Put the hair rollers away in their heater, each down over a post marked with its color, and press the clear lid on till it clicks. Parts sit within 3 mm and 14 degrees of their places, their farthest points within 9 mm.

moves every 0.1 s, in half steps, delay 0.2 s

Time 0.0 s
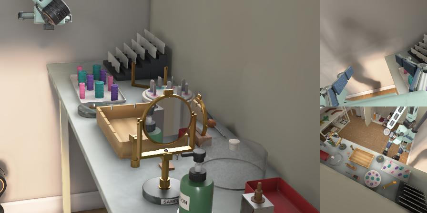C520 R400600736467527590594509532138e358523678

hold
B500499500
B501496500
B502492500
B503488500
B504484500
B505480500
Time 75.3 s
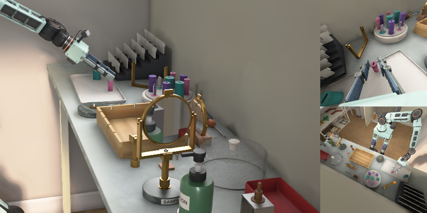C520 R459656747580561499499500400032e342573701

R500500500500500500479
hold
hold
hold
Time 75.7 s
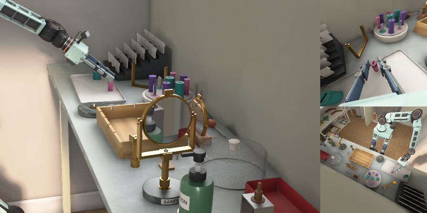C520 R459656747580561499499500400021e341573701

hold
hold
R500498500
R502484500
R504466498
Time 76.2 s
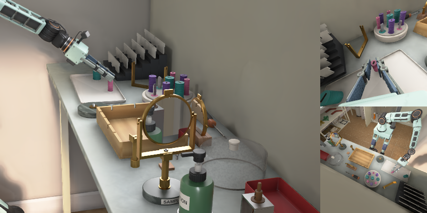C520 R459656747580561499499500400020e341573701

R511446489500492500500
R522430478500484500500
R533430465500476500500
R542436456500470500500
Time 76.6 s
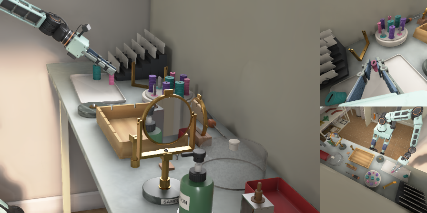C520 R463643744579561506508500400020e342563697

R549450449500466500500
R555458442500466500500
R560470440500466500500
R560478440498466500500
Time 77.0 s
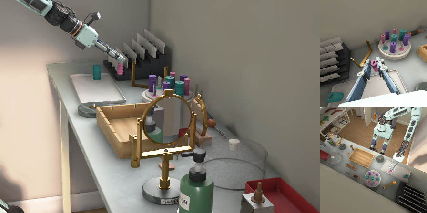C520 R474633732575560526532500405020e352545686

R560482440500466500500
R560484438500466500500e612446414
R562488438500466502500e613458408
R564488437500466502500e604476417
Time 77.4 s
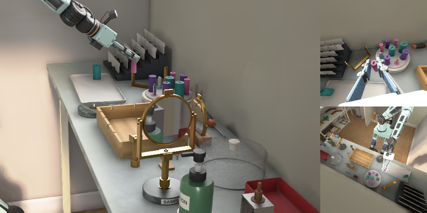C520 R485630721568560541552499415020e373532671

R559494442500466500500e590494439
R551504445500466500500
R542514456500468500500
R531522465500468500500
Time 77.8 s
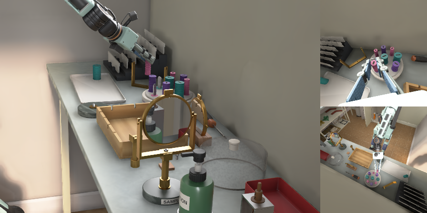C520 R498628709556560558572499431020e393530658

R516522482500476500500
R507516491500484500500
R500508498
hold
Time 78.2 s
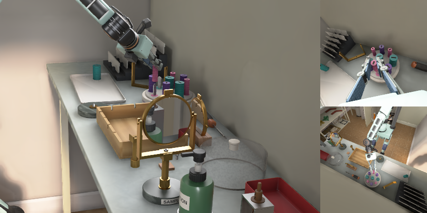C520 R503632704544560567584499446020e404535657

hold
hold
hold
R500504500500498500500
R500508500
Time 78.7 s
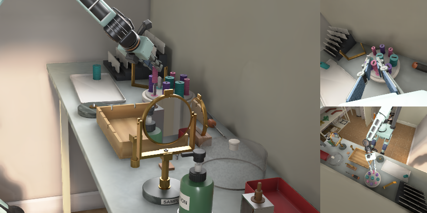C520 R503632704543560567584499446020e404536657

R502510500
R500510500
R500510500
R500510500
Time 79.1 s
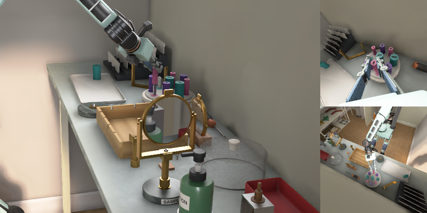C520 R503634704543560568585499447020e405537658

R500510500
R500508500
hold
hold
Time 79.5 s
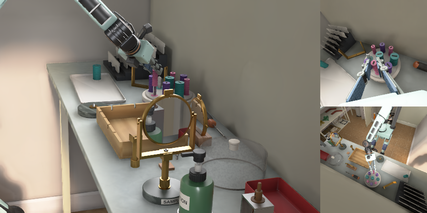C520 R503636704543560568585499447020e406538658

R500500500
hold
R500502500
R500516498
R500528498
R500534500
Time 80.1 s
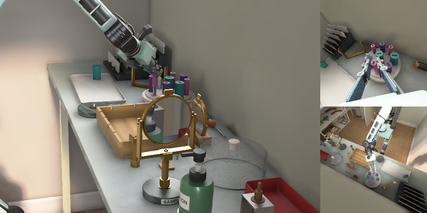C520 R503638704543560567585499447020e407538659

R500532500
R500522500
R500514500500500500510
R500506500500500500508
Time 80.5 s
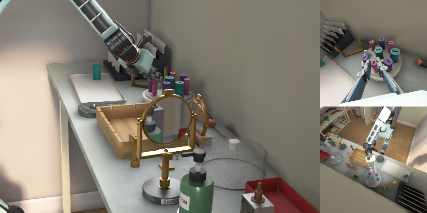C520 R503644704543560568585499447020e410542660

hold
hold
R500496500
R500482500
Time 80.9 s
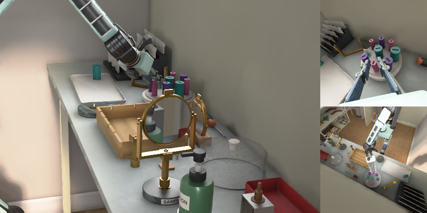C520 R503645704543560568585499447028e410542661

R500460500
R498430502
R493412509500498500518
R475426535500496500500
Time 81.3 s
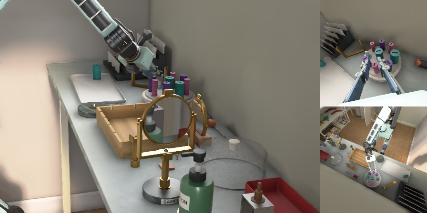C520 R503637704543560568585499447028e406538658

R456454561500494500500e452474503
R444488580500494500500
R442508582500494500500
R440522584500494500500
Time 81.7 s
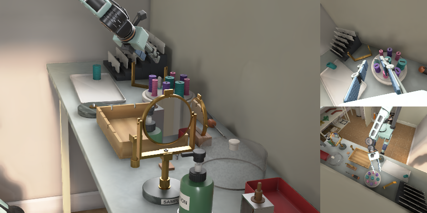C520 R493626717540560569587499451046e397531657

R438526585500494500500
R440528582500494500500
R440528582500494500500
R440528582500494500500
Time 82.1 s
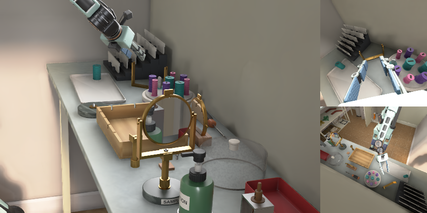C520 R481631733537560571589499454046e392532662

R440526582e476516539
R440528582500496500500e474520543
R440526582500494500500e476522541
R442526580500494500500
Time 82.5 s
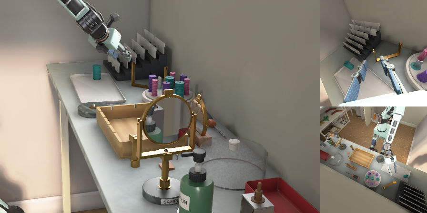C520 R468637751535560572590499457046e387536670

R442526580502494500500
R440528582502494500500
R442526580500494500500
R449522569500494500500
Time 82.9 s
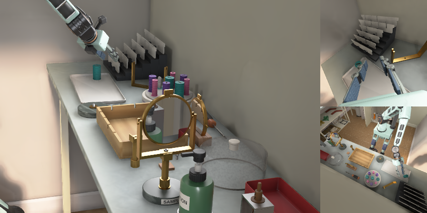C520 R453644771531560574592499462046e382541679

R457518556
R470514539500496500500
R480508526
hold
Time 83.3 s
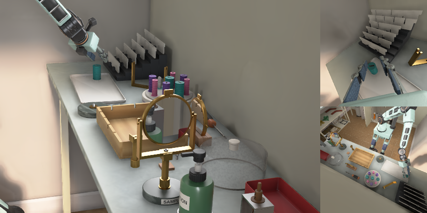C520 R445647781529560574593499464046e378546685

R498500502
R500498500
hold
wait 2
R500512500
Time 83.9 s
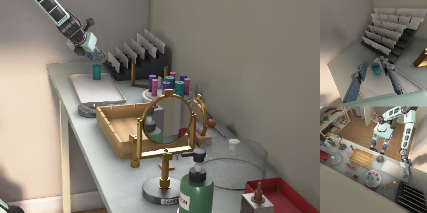C520 R444647783529560575594499465046e378547685

R502524500
R500532500
R500532500
R498524500
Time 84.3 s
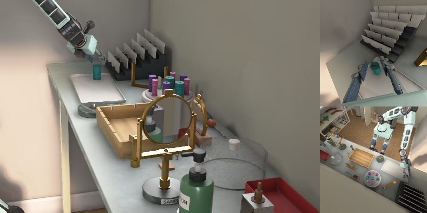C520 R444652783528560575594499465046e378549687

R500518500
hold
hold
hold
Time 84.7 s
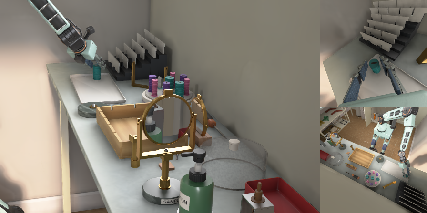C520 R444656783529560575594499465046e377552690

R500500500500500502479
hold
hold
R500500500
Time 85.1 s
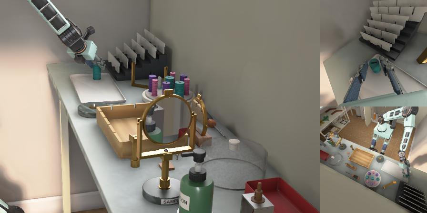C520 R444655783528560575594500465033e378552689

hold
hold
R502490500
R502472498
R516456482500502500500
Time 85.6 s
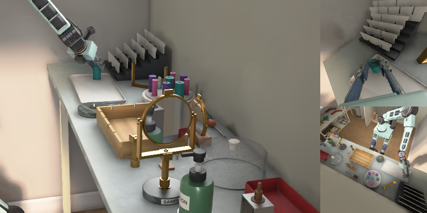C520 R444655783528560575594500465033e378551689

R542448460500506500500
R566452441500510500500
R574466432500514500500
R577474430500516500500
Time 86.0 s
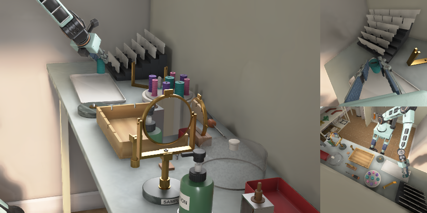C520 R453645775531560573592500461033e381544682

R579478428500518500500
R581476428500518500500
R577478428500518500500
R577478428500520500500
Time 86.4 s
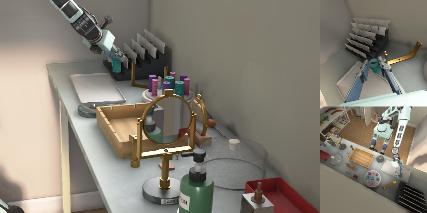C520 R470640760540560569586500450033e386540676

R577478428500520498500
R581478428500518498500
R579478428500518500500
R576480432500518500500
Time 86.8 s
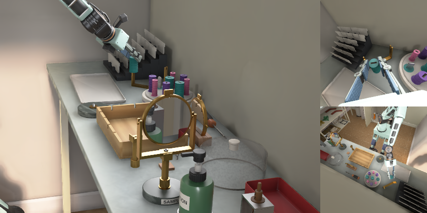C520 R489634742551560562578500437033e391538671

R568482437500518500500
R561486446500518500500
R550492455500518500500
R535502468500516498500
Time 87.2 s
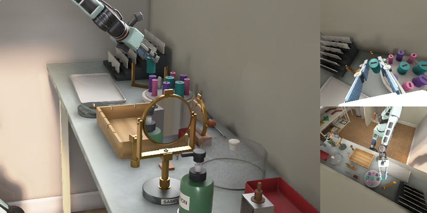C520 R503631730558560555569500427033e397537666

R521508484500512498500
R507508493
hold
hold
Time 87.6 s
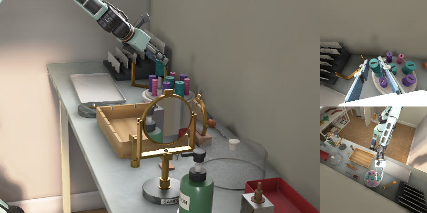C520 R507632726562560551563500423033e397539667

hold
hold
R500504500500502502500
R500508498
R500510498
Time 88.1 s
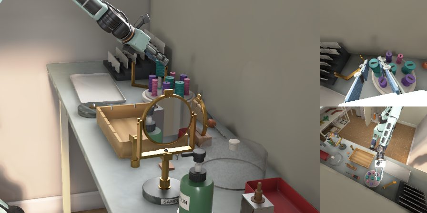C520 R507633726562560550563500422033e398539667

R500508500
R500508500
R500508500
R500510500
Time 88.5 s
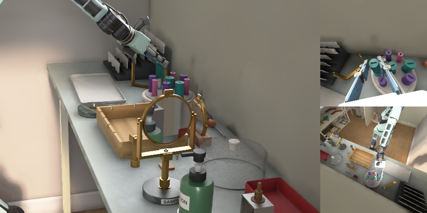C520 R507635726562560550563500422033e398540669

R500510500
hold
hold
hold
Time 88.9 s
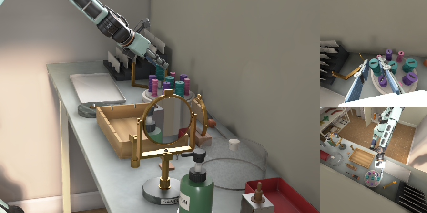C520 R507636726562560550563500422033e398541670

R500514498
R500530498
R500538500
R500532500
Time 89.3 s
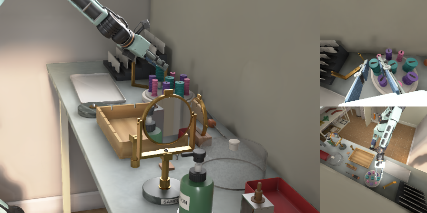C520 R507639726562560551563501422033e398543672

R500522500
R500516498498500500510
R500508498498500500507
hold
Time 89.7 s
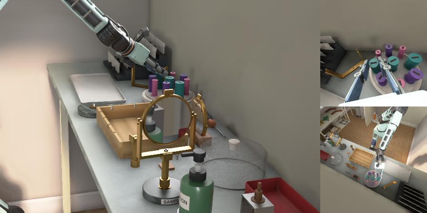C520 R507645726562560550563500422033e399546675

hold
R500496502
R500480502
R500460500
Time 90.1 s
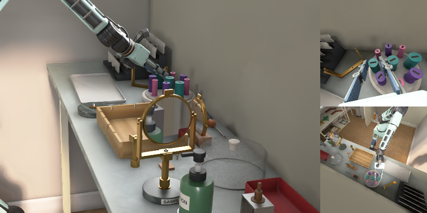C520 R507645726562561550563500422040e399546675

R502430496500504500500
R505410487500508500505
R511410465500512500500
R518424440500514502500
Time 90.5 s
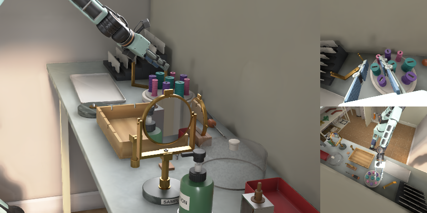C520 R508631725564560548560500420042e397538667

R526446419500514502500
R529466407500514500500
R530486401500516500500
R530496401500516502500
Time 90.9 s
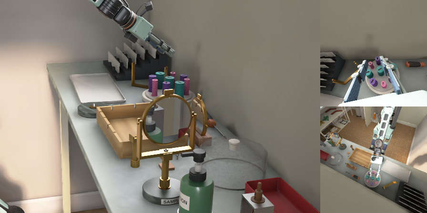C520 R513619708568561541551500414045e397529652

R532506398500516502500
R532508398500514500500
R530512403498514500500
R530514399498516502500
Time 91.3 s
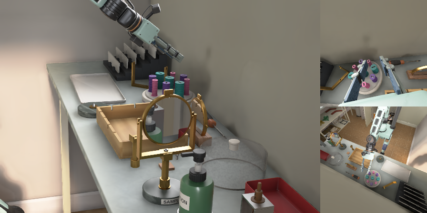C520 R520619687572561533541500409045e398528647

R532514398500516502500e518506494
R530514399500516500500e518510498
R530514401498516500500
R532512398498516500500
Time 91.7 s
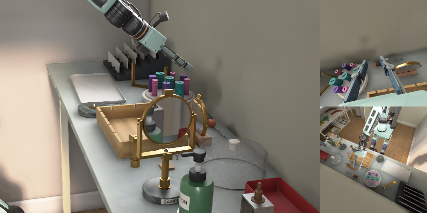C520 R527622665575562524531500405045e402529645

R532512400500516500500
R530514401500516500500
R530512399500516500500
R532512398500516502500
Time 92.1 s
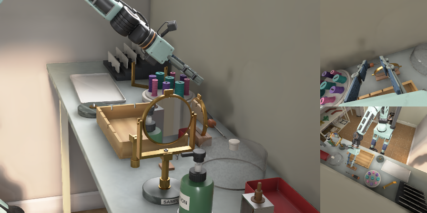C520 R534625641577562514518500402045e408532642

R532514400500516502500
R530514399498516500500
R530512401498516500500
R530512399498516500500
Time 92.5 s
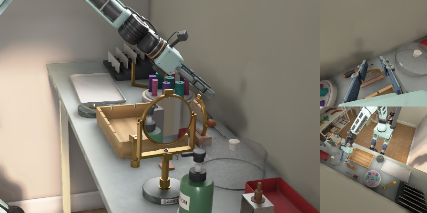C520 R541628622577563506508500400045e416536637

R532514398500516500500
R532512400500516500500
R530512403500516500500
R529514403498516500500
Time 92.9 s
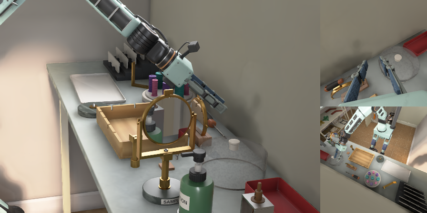C520 R549631597577564496495500400045e424542631

R526516415498514500500
R521518432500514500500
R514518456500512500500
R508516477500508500500
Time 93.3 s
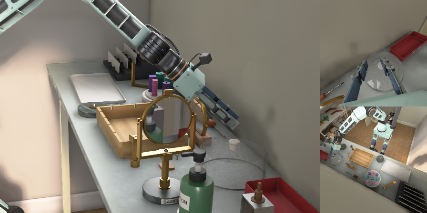C520 R554634581576564489485500401045e432550626

R503508492
hold
R500500500
hold
